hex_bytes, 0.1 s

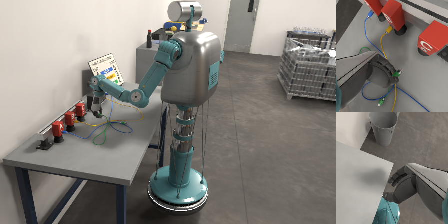R 84 653 2134, -43 77 -48, 31 62 72, 31, tips 15 24 124, 21 70 125, 4 69 125. L -372 728 1494, 14 85 50, 19 -52 83, 7, tips 15 -36 124, 21 -60 125, 4 -56 125. Base. Camera 1615, 3 42 91, 100 -6 0

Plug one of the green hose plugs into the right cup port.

800800800800800800AE58008008008008008008008008008C38027F97F78277E5FFF800800800800800800800800800800800800
